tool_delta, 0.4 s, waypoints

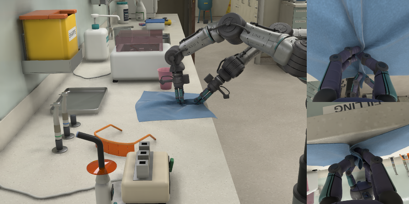R 150 457 1299, -72 69 -7, -1 -11 -99, 0, tips 0 -4 96, 8 0 98, -8 0 98. L 91 460 1303, 14 99 -1, 26 -3 97, 0, tips 0 3 95, 8 -2 96, -8 -2 96. Camera 474, -1 33 94, 100 2 0

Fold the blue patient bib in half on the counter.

R500500500500500500500t500531470i500472477m500473477 L500500500500500500534t500520500i500479501m500479501
